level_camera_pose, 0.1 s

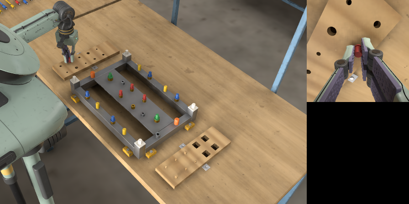R -311 1105 1279, 0 100 0, -98 0 22, 11. Base. Camera 1146, 5 73 68, 100 -6 0
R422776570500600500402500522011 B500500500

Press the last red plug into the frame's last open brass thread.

R422776570500600500402500522000
